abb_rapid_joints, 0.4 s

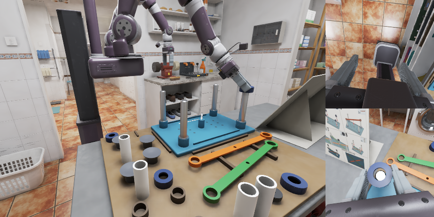R joints 27 11 67 76 -126 22 -32, 463 -470 1067, 41 -55 -72, -80 -60 0, 51. L joints -1 25 8 109 0 37 1, 439 180 1137, 0 0 -100, 0 -100 0, 94. Torso joints 875. Base. Camera -108 -884 1192, 40 86 -32, 90 -43 -2
T_ROB_R: MoveAbsJ [27.0,10.6,66.5,75.7,-126.5,22.2,-31.6], vmax, fine, tool0;
T_ROB_R: g_MoveTo 51.0;
T_ROB_L: MoveAbsJ [-1.2,25.3,8.2,109.0,0.0,37.4,1.2], vmax, fine, tool0;
T_ROB_L: g_MoveTo 94.0;
Set_torso [874.7];
Set_base [0.0,0.0,0.0];

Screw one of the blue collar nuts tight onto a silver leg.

T_ROB_R: MoveAbsJ [27.0,12.6,69.5,72.1,-129.5,23.1,-28.5], vmax, fine, tool0;
T_ROB_R: g_MoveTo 41.0;
T_ROB_L: MoveAbsJ [-1.2,25.4,8.2,109.0,0.0,37.5,1.2], vmax, fine, tool0;
